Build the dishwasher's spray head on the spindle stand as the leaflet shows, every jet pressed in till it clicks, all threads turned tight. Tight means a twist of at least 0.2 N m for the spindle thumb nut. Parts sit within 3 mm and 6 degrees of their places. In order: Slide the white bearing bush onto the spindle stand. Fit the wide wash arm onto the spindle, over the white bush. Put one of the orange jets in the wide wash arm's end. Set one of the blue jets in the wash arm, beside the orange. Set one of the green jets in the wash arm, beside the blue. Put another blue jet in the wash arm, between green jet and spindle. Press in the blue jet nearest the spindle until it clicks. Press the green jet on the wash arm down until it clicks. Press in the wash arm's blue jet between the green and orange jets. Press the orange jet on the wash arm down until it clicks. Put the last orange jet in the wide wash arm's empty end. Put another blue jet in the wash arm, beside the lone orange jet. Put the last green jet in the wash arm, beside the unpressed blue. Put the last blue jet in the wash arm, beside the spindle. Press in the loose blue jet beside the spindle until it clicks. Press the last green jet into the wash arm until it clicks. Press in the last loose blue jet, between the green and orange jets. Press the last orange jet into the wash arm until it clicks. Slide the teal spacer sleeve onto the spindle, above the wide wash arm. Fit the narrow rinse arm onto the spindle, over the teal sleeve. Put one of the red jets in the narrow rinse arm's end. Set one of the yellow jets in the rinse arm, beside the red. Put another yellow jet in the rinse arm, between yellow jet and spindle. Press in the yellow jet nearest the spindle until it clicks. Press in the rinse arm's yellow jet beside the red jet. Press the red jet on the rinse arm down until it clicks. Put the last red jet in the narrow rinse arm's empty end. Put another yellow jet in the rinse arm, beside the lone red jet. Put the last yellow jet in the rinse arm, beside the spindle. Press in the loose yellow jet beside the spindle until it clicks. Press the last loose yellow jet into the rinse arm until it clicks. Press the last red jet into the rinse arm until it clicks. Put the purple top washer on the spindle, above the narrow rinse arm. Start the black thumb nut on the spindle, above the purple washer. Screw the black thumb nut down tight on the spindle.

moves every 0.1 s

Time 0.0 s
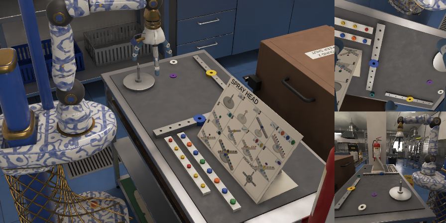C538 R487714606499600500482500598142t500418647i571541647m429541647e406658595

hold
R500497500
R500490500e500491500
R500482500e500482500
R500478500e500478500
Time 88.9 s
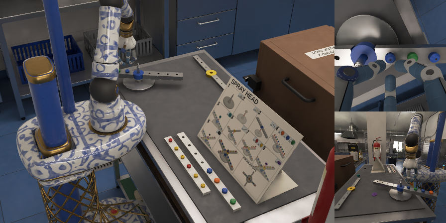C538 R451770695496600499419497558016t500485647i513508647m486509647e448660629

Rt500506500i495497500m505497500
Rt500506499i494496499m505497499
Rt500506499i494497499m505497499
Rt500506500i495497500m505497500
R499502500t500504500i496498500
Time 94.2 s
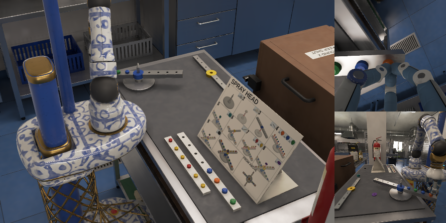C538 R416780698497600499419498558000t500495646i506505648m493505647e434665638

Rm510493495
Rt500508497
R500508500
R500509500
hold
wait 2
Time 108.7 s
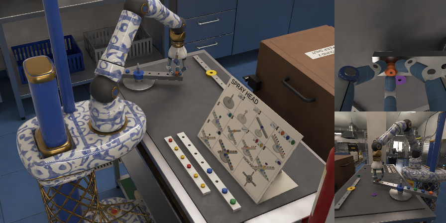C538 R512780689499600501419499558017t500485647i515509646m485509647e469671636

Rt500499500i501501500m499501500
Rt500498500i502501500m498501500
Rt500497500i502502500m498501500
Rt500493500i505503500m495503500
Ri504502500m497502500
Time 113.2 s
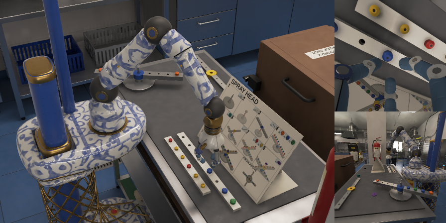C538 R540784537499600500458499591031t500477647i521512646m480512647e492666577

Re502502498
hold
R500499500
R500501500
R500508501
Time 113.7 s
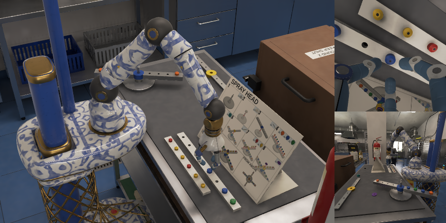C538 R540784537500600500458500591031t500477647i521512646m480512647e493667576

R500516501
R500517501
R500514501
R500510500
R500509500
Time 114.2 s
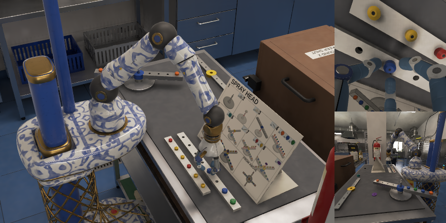C538 R540792537499600500459500591031t500477647i521512646m480512647e496670574

R500506500
hold
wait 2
Rt500506500i496498500m505497500
hold
Rt500506499i496498500m505497499
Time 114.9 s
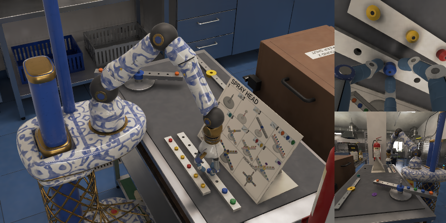C538 R540793537500600500458500591024t500481647i518511647m483510647e497671574

Rt500506499i496498500m505497499
Rt500506500i496498500m505497500
Rt500499500i496497500m500499500
Rt500502499i498499499m502498499
Rt500506497i494497497m507496496
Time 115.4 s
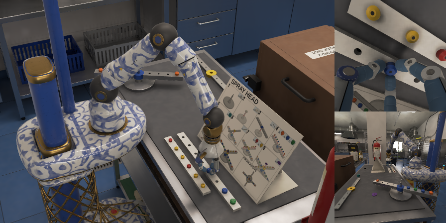C538 R540793537500600500458500591019t500483647i515509647m485509647e497671574

Ri495497497
hold
R500497500
R500493500m506496497
R500488500
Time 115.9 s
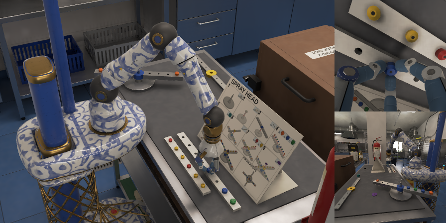C538 R540792537500600500458500591017t500485647i515509647m486509647e496670574

R500483500
R500479500
R500477500
R499481500
hold
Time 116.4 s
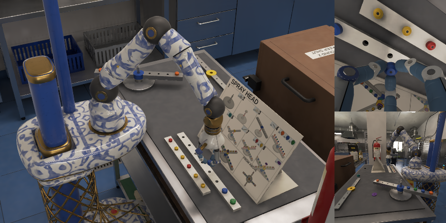C538 R540781537500600500458500591017t500485647i515509647m486509647e491665576

R500498500
hold
hold
R495495519
R490490539
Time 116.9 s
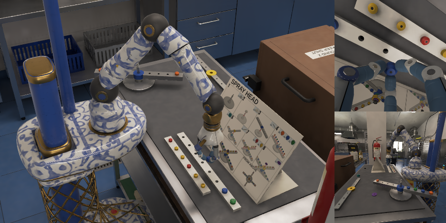C538 R538779542500600500458500591017t500485647i515509647m486509647e489664578

R487488550500499500500
R487489551500497500500t500506497i494496497m506495497
R487490551501497500500i493496496m507494496
R486490551501496501500t500507497i492495496m508494496
R486490552500495501500
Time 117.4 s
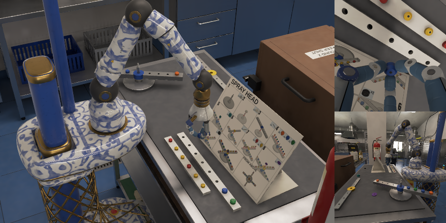C538 R531774570500600499453501588016t500485647i514509646m486508647e476655588

R487491552500495501500i493495497
R487493553501495501500
R487493552501494501500
R487494551501494500500
R486494552501493500500
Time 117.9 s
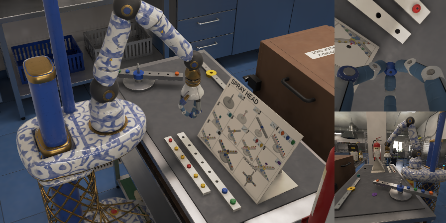C538 R524770598500600499444501583016t500485647i514508647m486508647e465651594

R486495553501493501500
R487496552501493501500e493500514
R487497553501493501500
R486497553500493500500t500506497i495496497m507495496
R487498552500493500500m506496497
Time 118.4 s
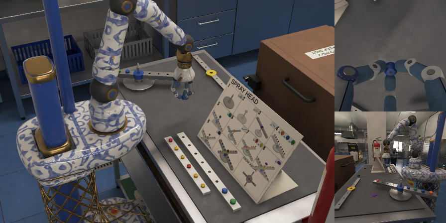C538 R517768627500600499434501575017t500485647i515508647m486508647e461651601

R487499551501492501500m507495497
R487500552501493501500m506496497
R486500553501493500500i494496497m507495497
R486501553501493500500t500507497i493495497m508495496
R487502552501494500500i493495496
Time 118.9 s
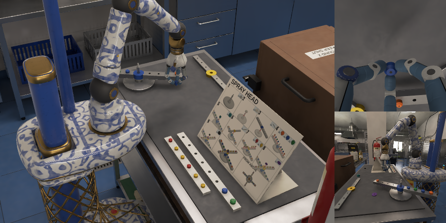C538 R509768655499600499424500565016t500485646i515508646m486508647e462654611

R487504552501494500500
R487505551501495500500
R487506551501496500500m508494496e501514529
R487507550501496500500e500516530
R488507545e501516526
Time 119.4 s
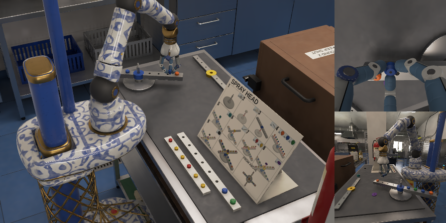C538 R502772682499600499419500559016t500485646i515508646m486508647e463662627

R491507536501499500500e501514521
R495504520
R498501507t500506497i495496497m507495496
Rt500505498i496497498m506496497
Rm505496497
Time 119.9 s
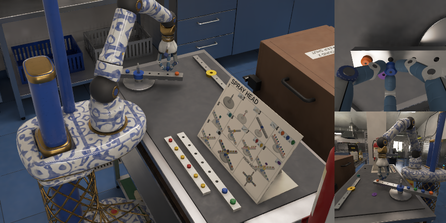C538 R501773690499600499419500558017t500484647i515508646m486508647e464666633

R500501499
R500504499
R501508500
R501509501
R500508501
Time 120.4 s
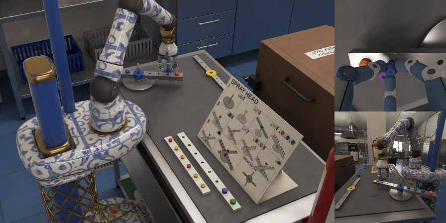C538 R501776690499600499419500558017t500484647i515508646m486508646e464667634

R499507500
R500507500
R500506500
R500505500
R500503499
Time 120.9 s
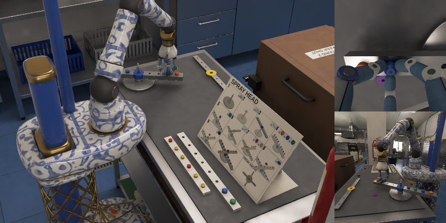C538 R501780690499600499419500558017t500484647i515508646m486508646e465668635

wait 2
R500500500
Rt500504498i497497499m504497498
Rt500501499i499499499m501499499
Rt500499500i501500500m499500500
Rt500499500i501501500m499501500
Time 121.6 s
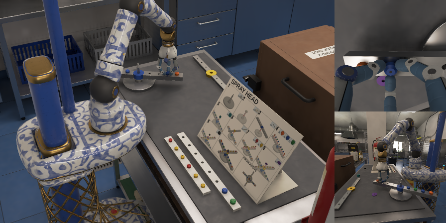C538 R501780690499600499419500558019t500483647i516509646m485509647e465668635

Rt500498500i502501500m498501500
Rt500498500i502501500m498501500
Rt500494500i505503500m495503500
Ri503502500
Rt500496500
Ri501501500
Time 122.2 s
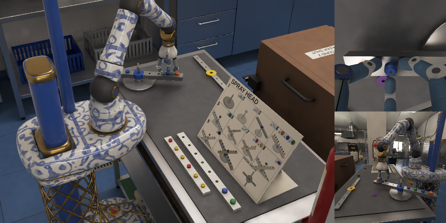C538 R501780690499600499419500558031t500477647i520511646m480512647e465668635

R500498500
R500492500
R500485500
R500478499
R500474500
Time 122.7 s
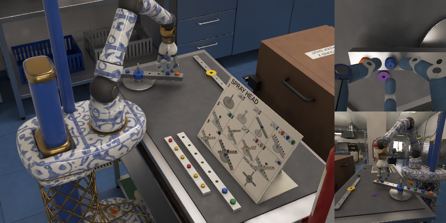C538 R501774690499600500419500558032t500476647i521512647m479512647e464666633

R500482500
hold
hold
hold
R506497480
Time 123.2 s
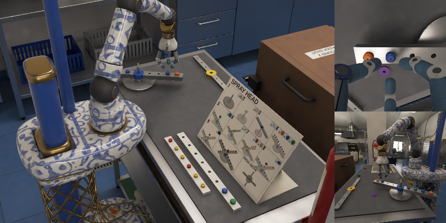C538 R501769690499600499419500558032t500476647i521512647m479512647e463665631

R513494461500501500500
R516492452500502500500
R516493451500503500500
R516495450500503500500
R516495449499504500500
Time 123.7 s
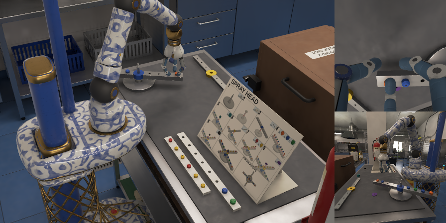C538 R508766666500600501421499561032t500476647i521512647m479512647e463656616

R516496449499505500500
R516497450499505501500e496493481
R516498449499505501500
R516499449499506500500
R516499449499507499500
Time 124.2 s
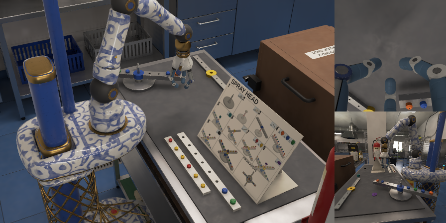C538 R517765639499600500428499569032t500476647i521512647m479512647e462652605

R515500450499507500500
R516501449499507500500
R516501449499507500500
R516501449499507500500
R515502450499507500500
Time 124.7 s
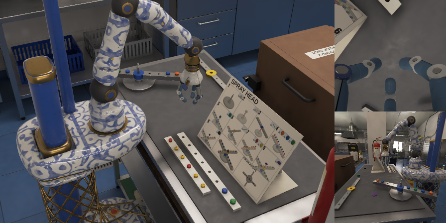C538 R525765611499600500437499578032t500476647i521512647m479512647e463651597

R515503450499507500500
R515504449499507499500
R515505450500507499500
R515504450500507500500
R515505449499507500500
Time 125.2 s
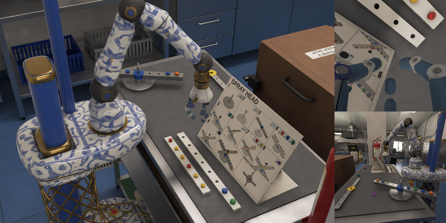C538 R533767584499600501448499585032t500476647i521512647m479512647e471653592

R515505450499507499500e521508493
R515506450499507499500
R515507450499507500500
R515507449499507500500
R514507450499507499500
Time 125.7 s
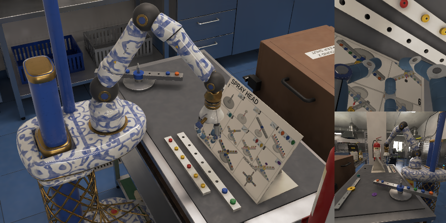C538 R541771557499600500460499591032t500476647i521512647m479512647e483659586

R514508450499506499500
R514509450500506499500
R515509450500505499500
R514509450499505499500e522523477
R514510450499505499500e521525477
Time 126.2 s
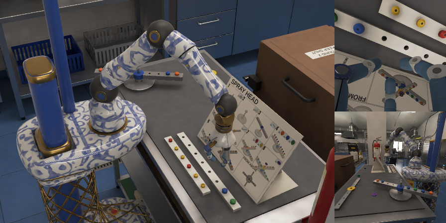C538 R549776529499600500470499595032t500476647i521512647m479512647e496669573

R514510451499504500500
R514511451499503500500
R514512453500503499500
R512511459
R510509465
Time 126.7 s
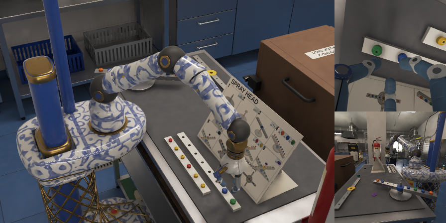C538 R556782504499600501475499597032t500476647i521512647m479512647e504685557

R506505480499500499500
hold
hold
hold
R501509501
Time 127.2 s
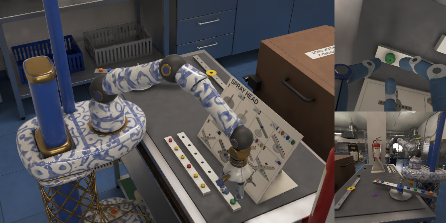C538 R557783499500600500475500597032t500476647i521512647m479512647e505689553

R501518501
R500519501
R499514500
R500511500
R500510501
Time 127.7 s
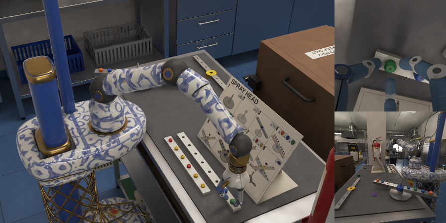C538 R558792499500600500475500597032t500476647i521512647m479512647e507693552

R500506501
hold
hold
Rt500503500i498499500m503498500
Rt500505500i496498500m505497500
Rt500505500
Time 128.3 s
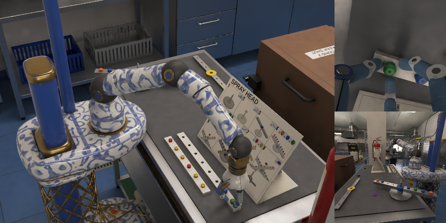C538 R558793499500600500475500597027t500479647i519511647m481511647e507693552

Rt500505500i496497500m505497500
Rt500505500i496497500m505497500
Rt500505500i496497500m505497500
Rt500500499i495498500m501499500
Rt500504498i496498498m505497497
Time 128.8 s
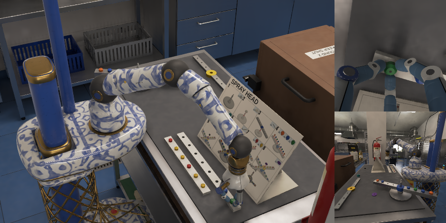C538 R558793499500600500475500597018t500483647i515508648m485508648e507693552

Rt500507496i492496495m509495494
Rt500506498i495497497m507496496
Ri495497497
R500496500
R500491500
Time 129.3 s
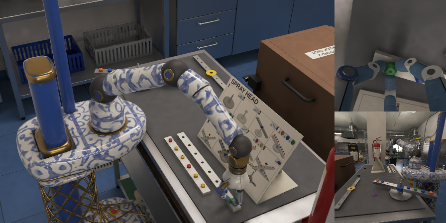C538 R558792499500600500475500597017t500484647i515508646m486508646e507693552

R500485500e499494505
R500481500
R500477500
R499477500
R499486500
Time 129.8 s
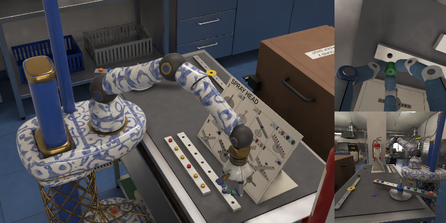C538 R558782499500600500475500597017t500484647i515508646m486508646e505688554

hold
hold
hold
R493496519
R486492539
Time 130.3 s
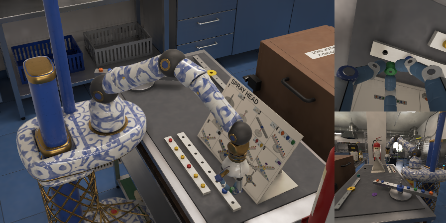C538 R556780504500600500475500597017t500484647i515508646m486508646e504685556

R483489549500498500500
R482490550t500506497i493496497
R482491550500497501500t500507497i492496496m508495496e482472533
R482492551500496501500i491496496e481474532
R482492552500496500500e479476529
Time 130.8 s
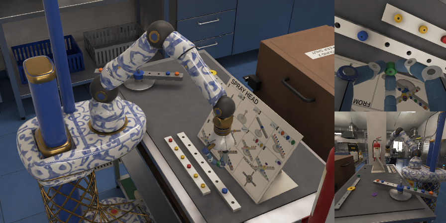C538 R546775531501600499470501595016t500485647i515508646m486508646e494668574

R482492550501496500500
R482493550501495501500
R482493550500495501500
R482494551500495501500
R482494552500494501500
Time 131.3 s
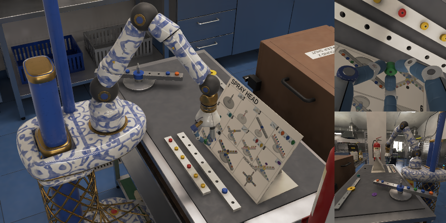C538 R536772559501600499462501592016t500485647i515508646m486508646e480657586

R482495551501493501500
R482495551501493501500
R482495550500493501500
R482496550500493500500
R482497551500493500500t500506498i493496497m507495497
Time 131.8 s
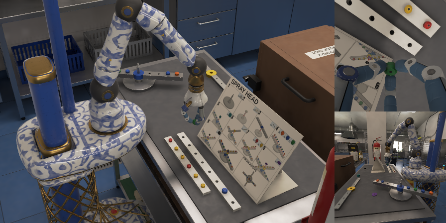C538 R527769586501600498450502587016t500485647i515508646m486508646e467652592

R482497551501493501500t500506497i492495496
R482497551501493501500m508495496
R482497550500493500500t500507497
R482497550500492500500
R482499551501492501500
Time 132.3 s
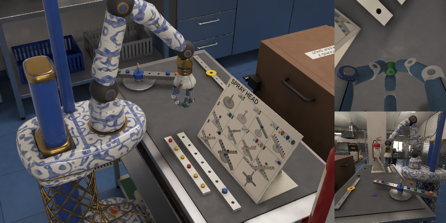C538 R517768613501600498438503579016t500485647i515508646m486508647e459650596

R482499551501493501500
R482499551500493500500e496502516
R482500551500493500500e497503518
R482501551501493501500e500504518
R483501550501493501500
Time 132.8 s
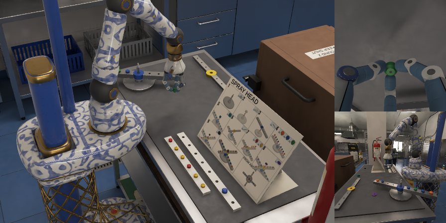C538 R507768641501600497429503570016t500485647i515508646m486508647e458651604

R482502550501493500500
R482502551501494500500
R482503551501494500500
R482504550500494500500
R482504551500495500500
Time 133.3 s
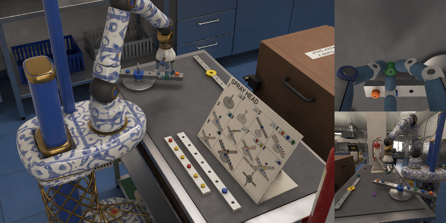C538 R498770668501600497421503561016t500485647i515508646m486508647e459655617

R482505550501496500500t500506497i492496496m507495496
R482506548i492495496m508495496
R485506543501498500500e497515527
R488505535
R493503520
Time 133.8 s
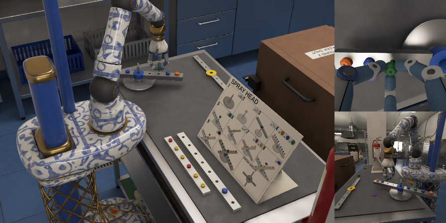C538 R489773691501600496419503558016t500484646i515508646m486508647e458663631

R498501506i493496497m507496497
R500500500t500505498i494497497m506496497
hold
hold
R500504499
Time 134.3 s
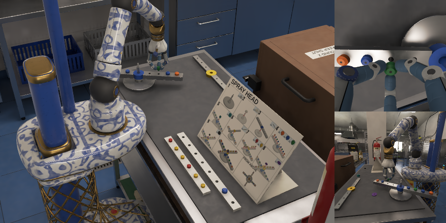C538 R489773691502600497419503558017t500484647i515508646m486508647e458664632

R500508499
R500509500
R500508500
R500507500
R500506500
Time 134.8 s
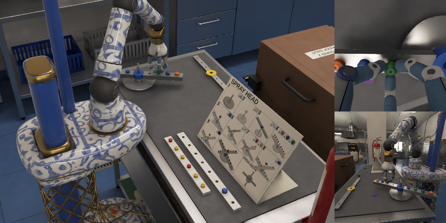C538 R489778691501600497419503558017t500484647i515508646m486508647e459665634

R500506500
R500505500
R500503500
hold
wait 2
Rt500502499i497498499m503498499
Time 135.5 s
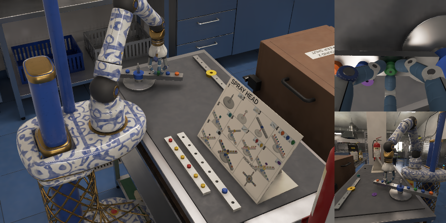C538 R489780691501600497419503558017t500484647i515508646m486508647e460666635

Rt500499500i499500500m501500500
Ri501501500m499500500
Rt500499500i501501500m499501500
Rt500498500i502501500m498501500
Rt500497500i502501500m497502500
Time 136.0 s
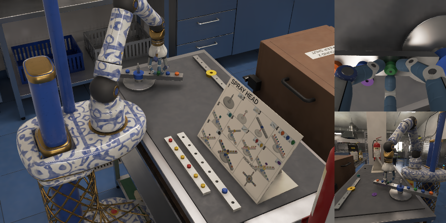C538 R489780691502600497419503558021t500482647i517509647m484509647e460666635

Rt500494500i505503500m495503500
Ri503502500
hold
Ri501501500
R500496500
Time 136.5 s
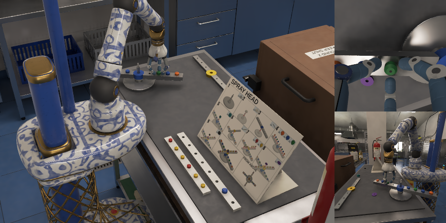C538 R489779691501600497419503558031t500476647i520512647m480512647e460666635

R500489500m500500499
R500481499
R500474499
R500477500
R500488500
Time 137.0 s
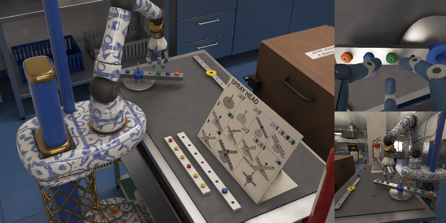C538 R489769691502600498419503558032t500476647i521512647m480512646e458663631

hold
hold
R507497481
R514494462500501500500
R517492451500502500500
